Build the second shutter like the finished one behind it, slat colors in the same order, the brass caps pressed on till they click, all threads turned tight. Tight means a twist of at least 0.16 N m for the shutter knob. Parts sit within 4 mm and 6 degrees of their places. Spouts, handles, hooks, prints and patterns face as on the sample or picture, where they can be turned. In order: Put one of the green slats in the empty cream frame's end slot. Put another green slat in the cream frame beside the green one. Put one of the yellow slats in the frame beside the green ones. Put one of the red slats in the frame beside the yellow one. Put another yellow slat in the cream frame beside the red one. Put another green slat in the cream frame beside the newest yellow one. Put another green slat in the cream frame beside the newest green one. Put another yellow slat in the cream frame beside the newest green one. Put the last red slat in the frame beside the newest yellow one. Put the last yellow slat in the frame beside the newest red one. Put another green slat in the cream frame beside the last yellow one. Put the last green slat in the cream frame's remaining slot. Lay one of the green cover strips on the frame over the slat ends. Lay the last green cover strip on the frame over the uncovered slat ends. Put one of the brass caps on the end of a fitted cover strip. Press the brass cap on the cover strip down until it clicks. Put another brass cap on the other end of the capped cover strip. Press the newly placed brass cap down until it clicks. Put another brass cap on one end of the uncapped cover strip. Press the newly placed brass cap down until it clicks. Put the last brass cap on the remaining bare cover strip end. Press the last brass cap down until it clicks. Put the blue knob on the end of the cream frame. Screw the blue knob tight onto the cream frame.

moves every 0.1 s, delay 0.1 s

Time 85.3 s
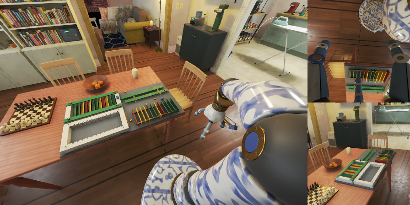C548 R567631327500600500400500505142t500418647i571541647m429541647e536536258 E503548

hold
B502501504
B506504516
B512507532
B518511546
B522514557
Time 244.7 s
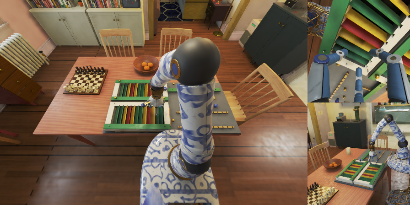C557 R503670344498600498500502600060t500462647i533519647m467520647e519542298 E500557

R542501531
R542500531
R542501531
R542501531
R542501532
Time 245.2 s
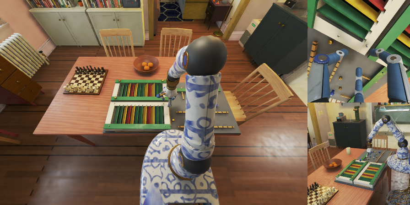C557 R526670361499600498499502600060t500462647i533519647m467520647e528546307 E500557

R541501531
R541501531
R542501531
R542501531
R542501531
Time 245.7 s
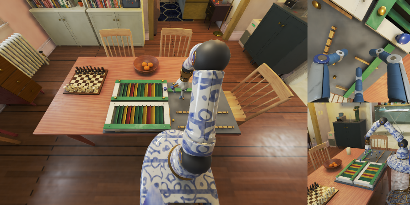C557 R549671379499600498500502600060t500462647i533519647m467520647e538554318 E500557

R542500531
R542500531502500499500
R542501531
R541502531
R540505530
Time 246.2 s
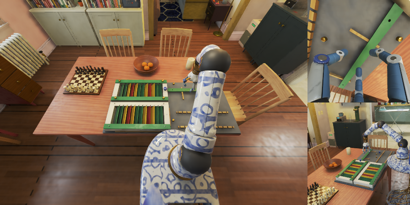C557 R572671396500600499499501600060t500462647i533519647m467520647e549566328 E500557

R533513525
R524521518
R513520510
R504516504
R500508500
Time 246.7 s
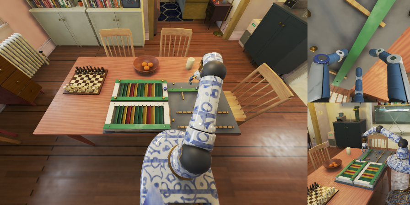C558 R585679405500600499499501600060t500462647i533519647m467520647e558583336 E500557

hold
hold
hold
R500506500500499500500
R500513500
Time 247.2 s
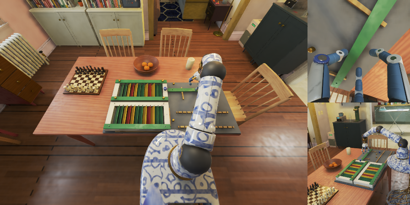C557 R585681406500600500499500600060t500462647i533519647m467520647e558584337 E500557

R501517499
R501518499
R500516500
R500512500
R500506500
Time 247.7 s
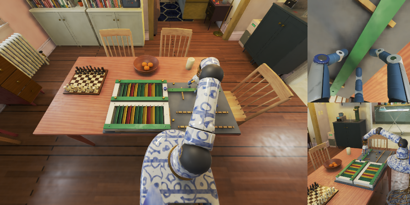C557 R585690405500600500499500600060t500462647i533519647m467520647e559589338 E500557

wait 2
Rt500503500i498498500m502498500
Rt500506500i496497500m504497500
Ri496497500m504497500
Rt500506500i495498500m505497500
Rt500506500i495498500m505497500
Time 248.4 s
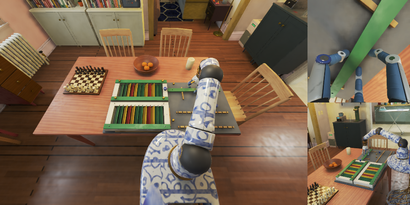C557 R586691405500600500499500600052t500466647i530517647m470517647e559590339 E500557

Rt500501500i495497500m505497500
Ri495496500m500500499
Ri495496499
Ri495496499
Rt500501499i495496499m499500500
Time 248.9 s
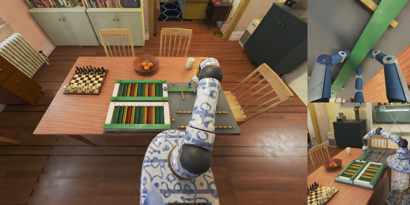C557 R586691405500600500499500600046t500467647i524515647m473516646e559590339 E500557

Ri498498499
Rt500506498i497497498m503498499
R500499500t500509498i494495497m507496498
R500493500
R500485500m504496499
R500473500i496494498m502496499
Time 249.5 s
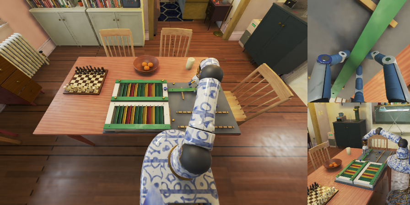C558 R586690405500600500499500600041t500468647i521515646m476516645e559589338 E500557

R498463499i496493498m501497499
R490460496
R479465493
R464479488500500500500
R453492483
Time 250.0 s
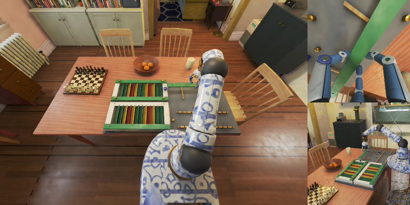C557 R581672404500600500499500600041t500468647i521514646m476515645e555577334 E500557

R448499482i498493498m500496500
R448500482
R448499482
R448499482
R448500482
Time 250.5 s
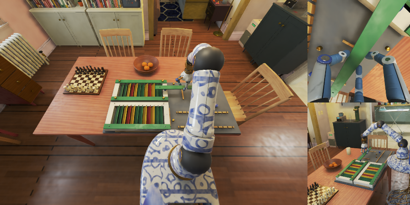C557 R554670394500600501499499600041t500467647i521514646m476515646e541563327 E500557

R448500482
R448499482
R448499482500501501500
R448499482
R448500481
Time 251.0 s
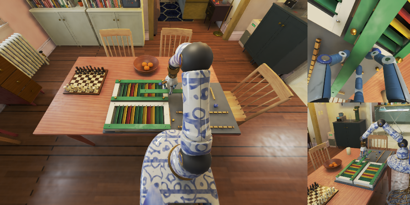C557 R525670385500600501499499600041t500467647i521514646m476515646e527557321 E500557

R448499482
R448499482e472498489
R449500482e472500490
R448500482e475501490
R448499482e477502491
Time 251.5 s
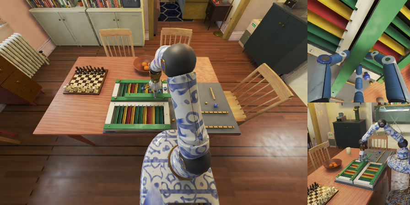C557 R497670374500600501500499600041t500467647i521514646m476515646e513554314 E500557

R449500483
R454505484
R461510486
R477513492
R492513497
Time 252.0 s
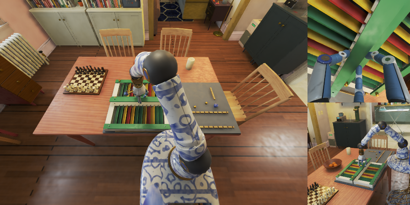C557 R471672365500600500500500600041t500467647i521514646m476515646e501557311 E500557

R499508500
R500502500500501500500
hold
hold
R501503501
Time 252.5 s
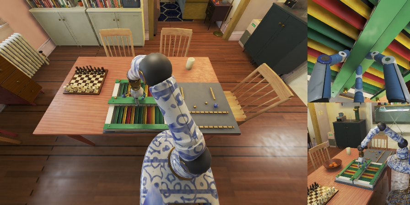C557 R469676365500600500501500600041t500467647i521514646m476515646e499559312 E500557

R500507502499500499500
R500507502
R500505500
R501504500
R500504500
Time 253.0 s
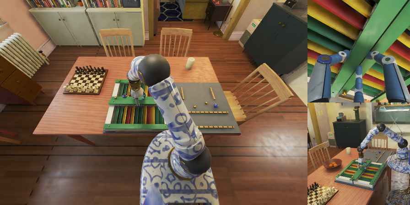C557 R469679365501600499501501600041t500467647i521514646m476515646e498561313 E500557

hold
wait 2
R500500500
hold
R500501500
hold
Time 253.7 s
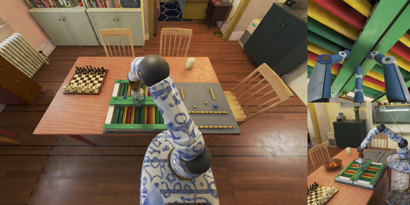C557 R469680365501600499501501600041t500467647i521514646m476515646e497562314 E500557

hold
hold
R501499499t500504499i499497500m500498500
Rt500501500i499500500m501500500
R500499499t500499500i501500500m499500500
R500499499t500498500i502500500m498501500
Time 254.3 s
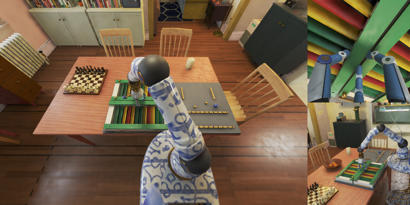C557 R469680365501600499501501600042t500467647i521515646m476515646e497562314 E500557

R500498499t500498500i503501500m497501500
R500497499t500497500i503501500m497501500
R500493499t500496499i510504499m494503500
R500487500t500498499i509503500
R501478500
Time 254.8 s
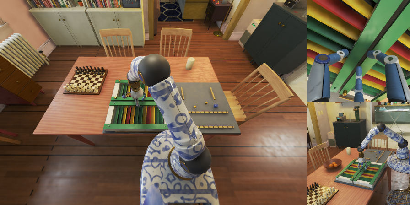C557 R469678365501600499501501600054t500462647i528517646m471518646e498561313 E500557

R500472500m498501501
R500476500
R500483500
R500492500
R500497500
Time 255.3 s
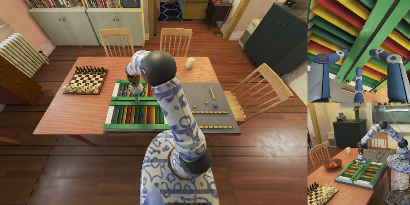C557 R469667365500600500501500600059t500462646i532519646m468519647e501555308 E500557

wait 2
Rm499500500
Rt500494502i506503502m494503501
Rt500479504i518510504m482510503
Rt500465502i530517502m470517502
Rt500465498i532518498m469518498
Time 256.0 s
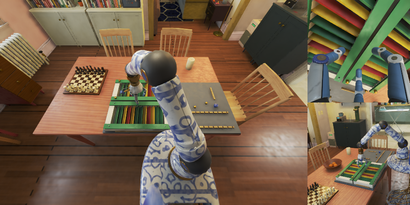C557 R469667365501600499501501600086t500448650i544525650m456525649e501555308 E500557

Ri522513496m478512496
Rt500489497m489506497
hold
hold
hold
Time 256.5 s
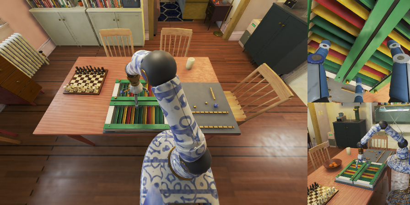C557 R469667365501600499501501600142t500418647i571541647m429541647e501555308 E500557

R506500504t500508500i497498500m504498500
R513501509t500513500i492495500m508495500
R523502518t500512500i490494500m510494500
R532502526t500509500i490494500m509495500
R540502531t500506500i490495500m510495500
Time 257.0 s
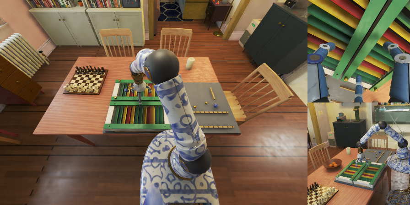C557 R476667370501600499501501600125t500431647i561535647m438535647e503556311 E500557

R543502533t500504500i490494500m510495500
R543503533t500504500i490494500m509495500
R544503534501500500500t500506500i490494500m509494500
R544503534t500507500i490494500m509494500
R544502534t500508500i490494500m510494500
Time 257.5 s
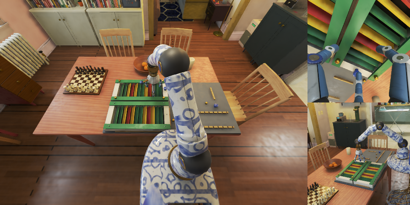C557 R499669389500600500500500600097t500440647i546527647m452528647e513561321 E500557

R543502534t500508500i490494495m510494497
R543503534t500508500i490494491m510494493
R543503534t500508500i489494487m510494489
R543503533501500501500t500509498i490494491m511494489
R544503533t500511492i490495494m510495492
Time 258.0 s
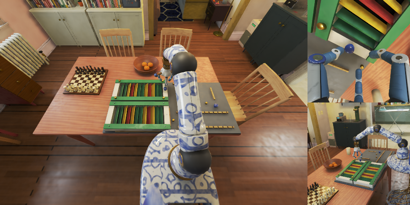C557 R523670407500600499500501600062t500452647i529517636m469518638e524572333 E500557

R543505533t500512489i491495498m509495496
R536513529t500512489i495497499
R528522523t500511493i496498500m504497500
R516529514t500508496m503498500
R507532506t500506499i499499500
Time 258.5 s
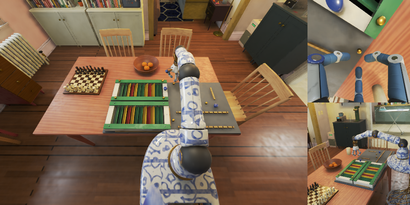C557 R542677422499600500500500600034t500471633i520512633m479512633e536592343 E500557

R501526502t500505500
R500518500t500505500
R500508500t500503500
hold
R500500500
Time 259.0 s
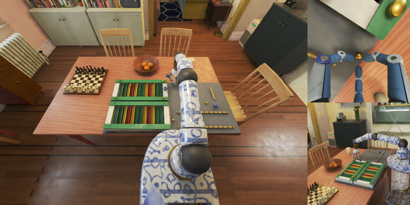C557 R543688423499600500500500600028t500478633i519511633m481511632e537601345 E500557

hold
R500501500
R500505500
R500509500
R500513500
R500514500
R500513500
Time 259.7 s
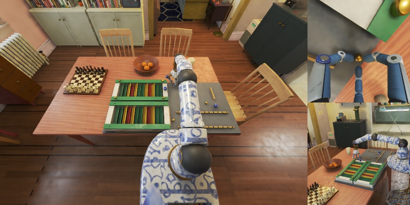C557 R543691423499600500500500600028t500478633i519511633m481511632e537604345 E500557

R500510500
hold
R500502500
R500500500
hold
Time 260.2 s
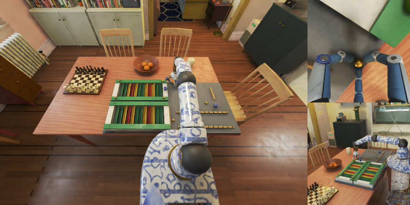C557 R543696423499600500500500600027t500478633i519511633m481511632e538607346 E500557

Rt500502500i497499500m502499500
Rt500504500i496498500m504498500
Rt500505500i496498500m504498500
Rt500504500i496497500m504498500
Rt500504500i496497500m504498500
Rt500504500i496497500m504498500
Rt500499500i499500500m502499500
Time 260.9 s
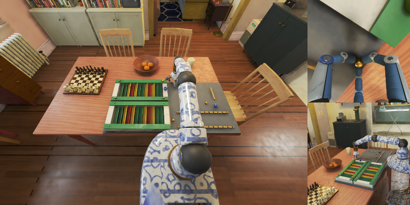C557 R543696423499600500500500600016t500484633i514508633m486508633e538607346 E500557

Rt500501498i496498497m503498497
Rt500504497i493496495m506496495
Rt500507495i491495493m508495493
Rt500506496i492496494m508496495
hold
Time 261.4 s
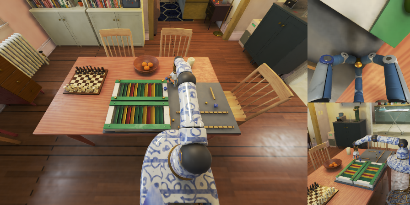C557 R543696423499600500500500600013t500485632i512507632m487507631e538607346 E500557

Rt500505497
hold
hold
R500493500
R500485500
R500473499
